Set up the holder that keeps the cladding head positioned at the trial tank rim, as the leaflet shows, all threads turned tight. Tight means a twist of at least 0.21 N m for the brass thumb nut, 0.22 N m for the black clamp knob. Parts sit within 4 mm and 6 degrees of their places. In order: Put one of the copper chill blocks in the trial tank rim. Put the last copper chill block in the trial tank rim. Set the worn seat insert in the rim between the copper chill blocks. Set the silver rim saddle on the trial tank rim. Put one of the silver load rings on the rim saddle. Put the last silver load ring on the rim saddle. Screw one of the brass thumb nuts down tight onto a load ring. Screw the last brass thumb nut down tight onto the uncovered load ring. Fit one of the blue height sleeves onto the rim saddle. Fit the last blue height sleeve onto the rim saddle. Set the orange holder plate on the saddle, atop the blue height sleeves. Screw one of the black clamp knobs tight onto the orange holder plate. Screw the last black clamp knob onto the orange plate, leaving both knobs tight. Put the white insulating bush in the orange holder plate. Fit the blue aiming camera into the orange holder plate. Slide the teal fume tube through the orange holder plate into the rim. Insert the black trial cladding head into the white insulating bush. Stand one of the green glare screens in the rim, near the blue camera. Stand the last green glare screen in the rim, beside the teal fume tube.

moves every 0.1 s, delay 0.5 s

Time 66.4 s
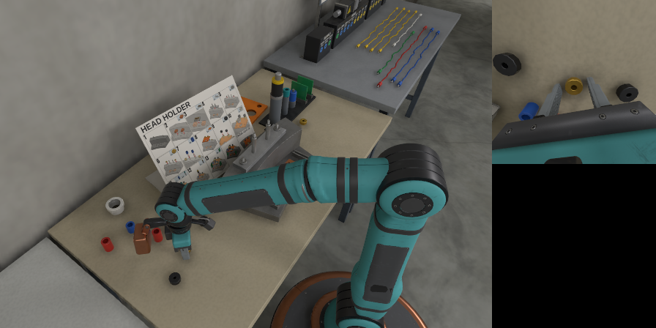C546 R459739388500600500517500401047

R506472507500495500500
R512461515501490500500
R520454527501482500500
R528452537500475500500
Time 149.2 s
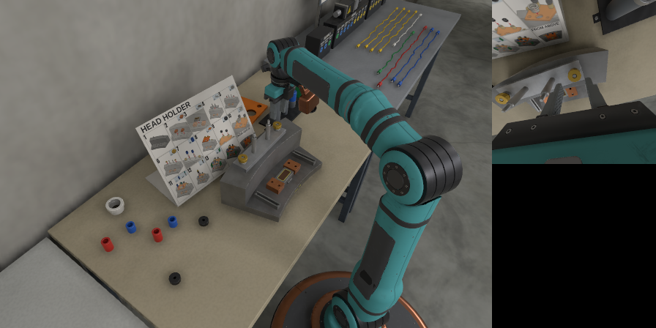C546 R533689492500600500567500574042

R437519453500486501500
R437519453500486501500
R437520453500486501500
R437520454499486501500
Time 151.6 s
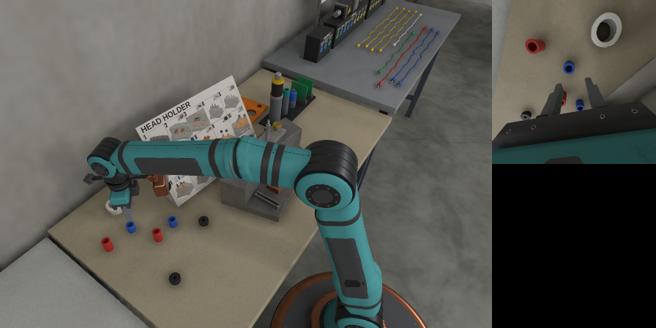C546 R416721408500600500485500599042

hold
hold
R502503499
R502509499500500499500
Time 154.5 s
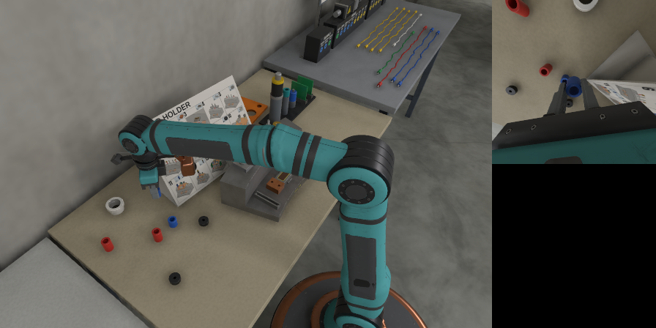C546 R439708421499600500481500598027

R568464537501499499500
R568465537
R568467538501498500500
R567472537
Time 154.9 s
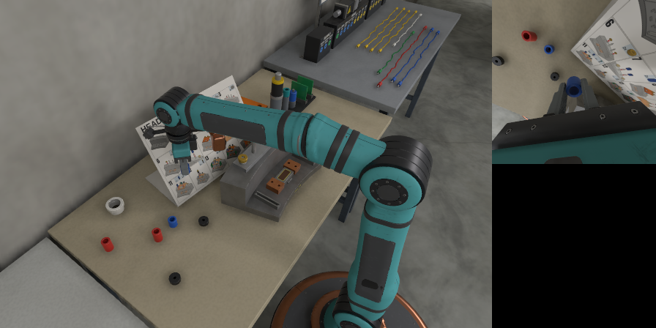C546 R461696434500600499480501598027

R564478535
R554490530501499499500
R542501524
R526510515
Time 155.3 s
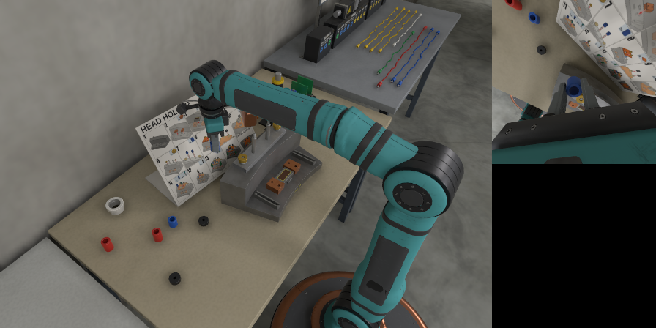C546 R484684446500600499478501598027

R514513507
R505510502
hold
R501501499
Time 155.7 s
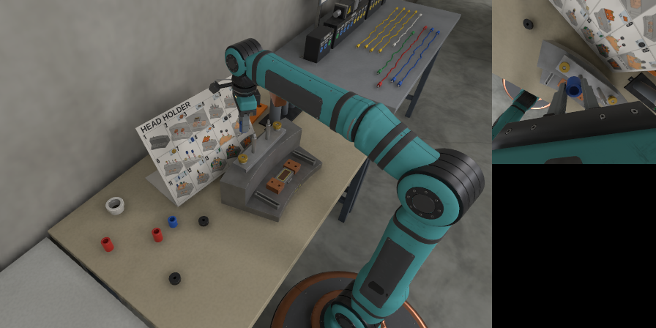C546 R505676458499600499476500597027

hold
hold
R500504500
R499508500
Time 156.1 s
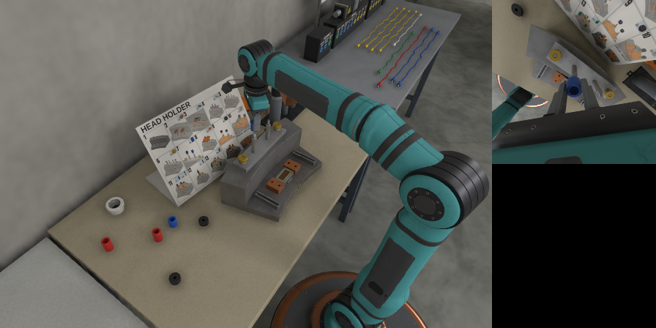C546 R512680462500600500476500597027

R498511500
R499511499
R500513499
R501515499
R501514499
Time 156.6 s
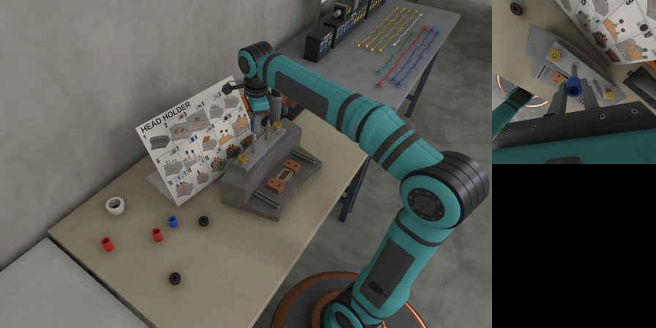C546 R512680462500600500476500597027

R501513500
R501514499
R500518499500500500500
R500522499
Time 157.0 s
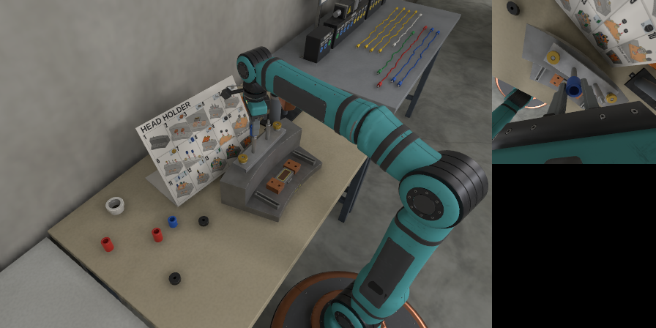C546 R512685463500600500476500597027

R500525499
R500527499
R500525499
R500521499
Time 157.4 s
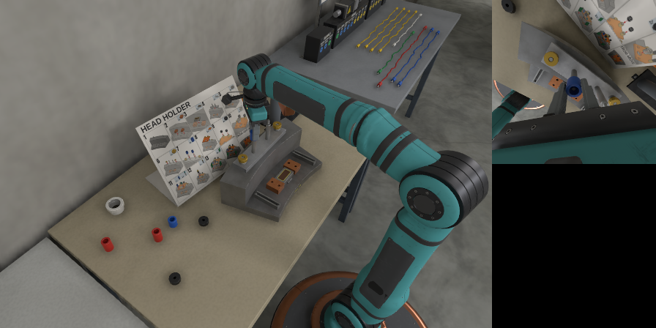C546 R512690463500600500476500597027

R500515499
R500508499
hold
R500501500
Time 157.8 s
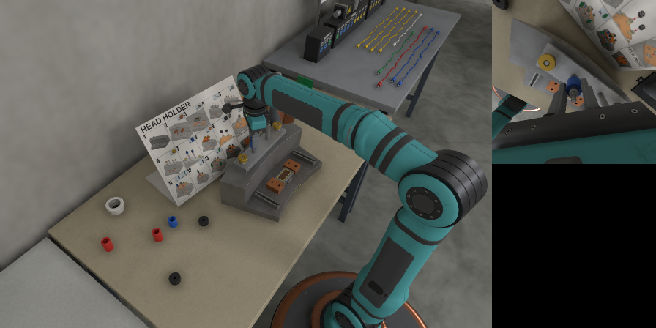C546 R512699463500600500476500597027

hold
hold
R500501500500500500511
hold
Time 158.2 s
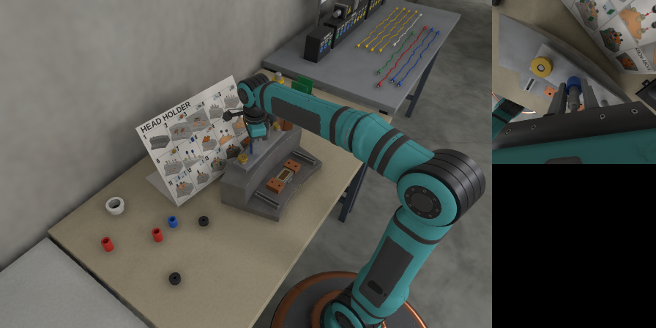C546 R512705462500600500476500597027

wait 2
R501495498
R500489499
R495480498
R485471496
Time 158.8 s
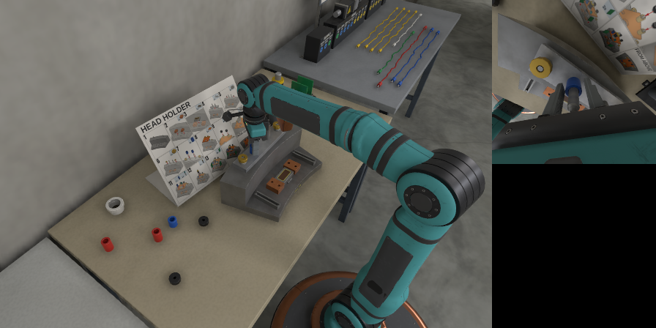C546 R511705463501600500476500597038

R469470492
R450476489500501500500
R436487486500501500504
R427497484500502500500
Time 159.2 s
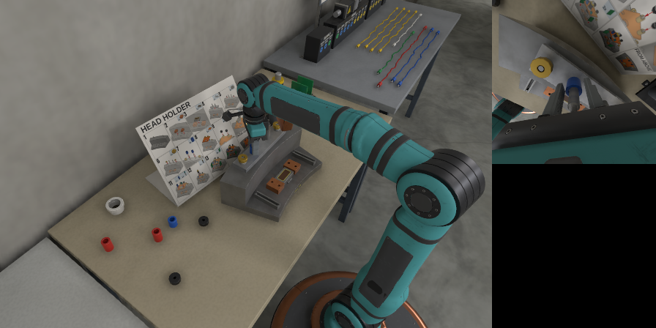C546 R511704463501600500476500597038

R425504480
R425508475
R429510467499502501500
R434512459
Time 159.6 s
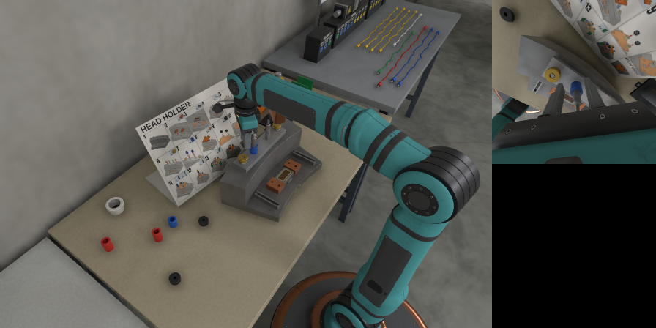C546 R502695461501600500476500597038

R443513449500502501503
R453513439500502501500
R464517433500502502500
R473524431499502501500
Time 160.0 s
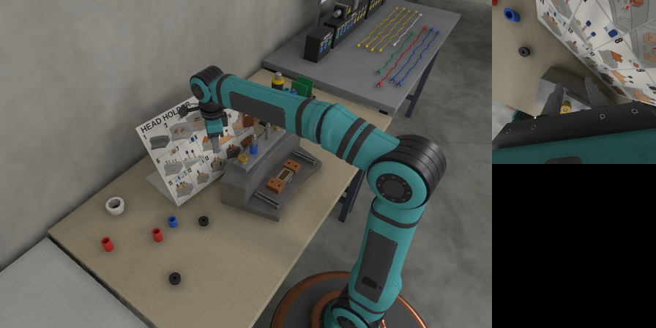C546 R477695455501600500478500598042

R480535438499502501500
R485548449
R491555464
R495554478
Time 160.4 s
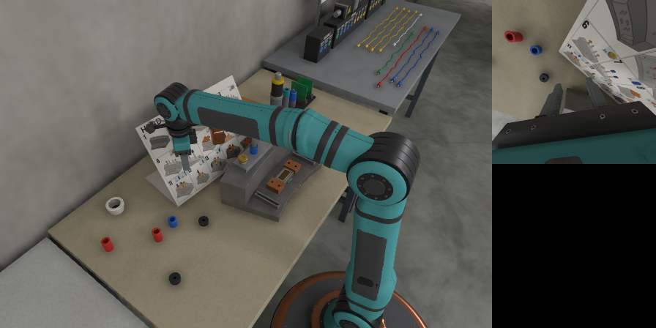C546 R456700439501600500481500598045

R499544489
R501531495
R501518498
hold
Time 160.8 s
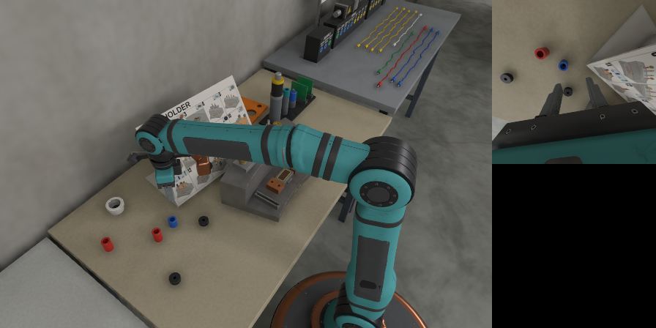C546 R447711417501600500483500599045

hold
hold
hold
R502504499
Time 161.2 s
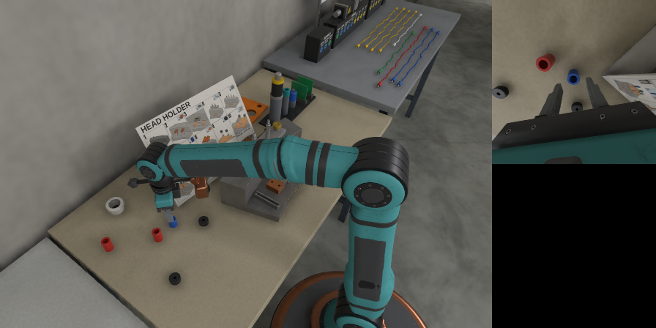C546 R446728412501600500483500599045

R503510499501500501500
R502516499
R502518500
R501516500
R501512500
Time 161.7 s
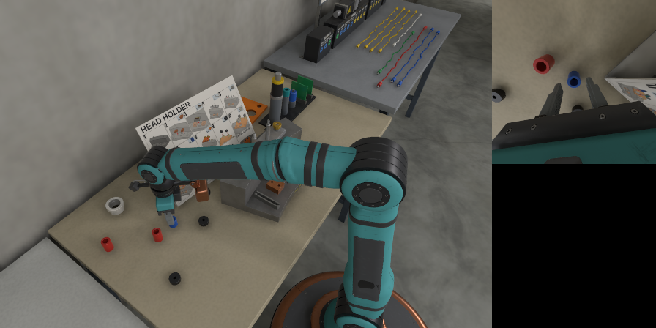C546 R445730412500600500483500599045

R501506499
R501502499500500500460
R501499499500500500460
R501498500500500500468
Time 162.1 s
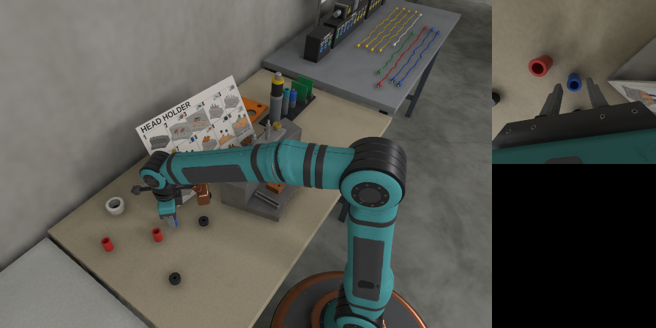C546 R446735411500600500483500599045

hold
R501497500
R501492499
R502483500
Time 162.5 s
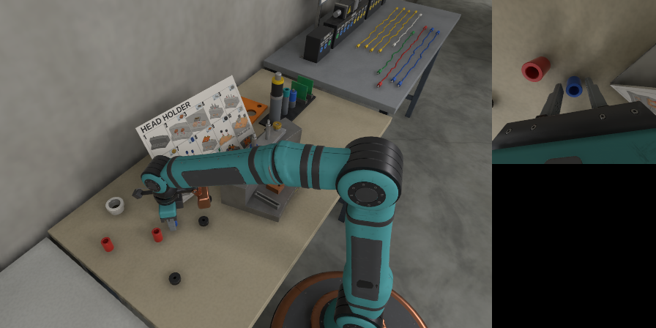C546 R446738411500600500483500599032

R504466502
R508451505
R515438512
R524432519
R534433528500499500500
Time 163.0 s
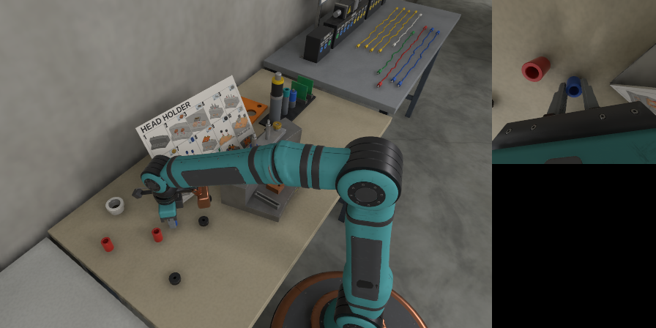C546 R446738412500600500483500599027

R541439534
R548448540500499500500
R552454543500499500500
R556462546
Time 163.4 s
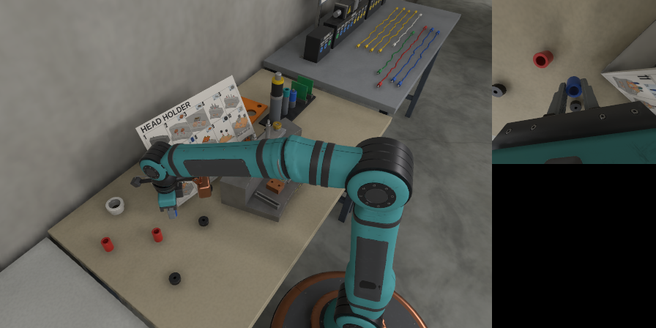C546 R448724413500600500483500599027

R558466548501498499500
R559469550
R560470550501498499500
R560472551
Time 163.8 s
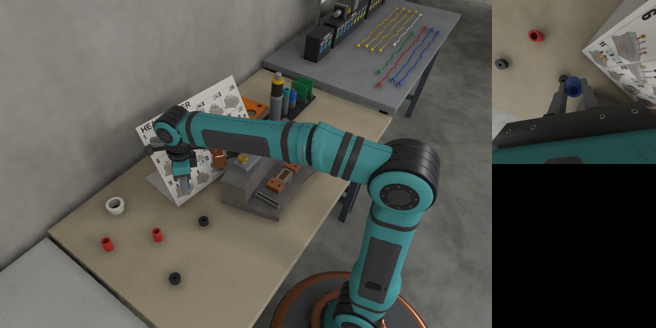C546 R461702424499600500482500598027

R560472550
R560473551501499500500
R560475551501498499500
R559479550
